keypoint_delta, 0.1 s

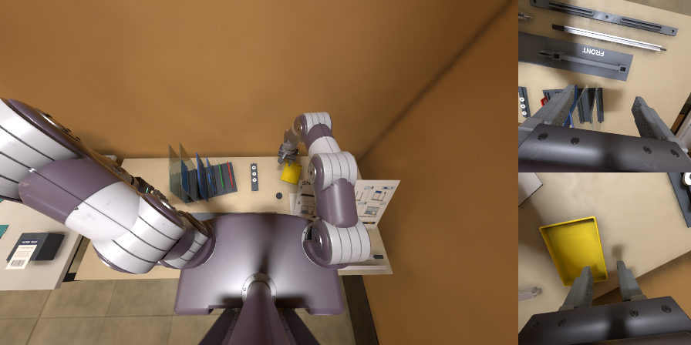R 152 844 516, 0 100 0, -93 0 37, 40. L -393 605 197, 1 100 -4, -100 1 -2, 94. Base. Head 0 62. Camera 1655, 0 88 47, 100 0 0

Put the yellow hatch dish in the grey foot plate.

R499521501 L500500500 B500500500 E501500
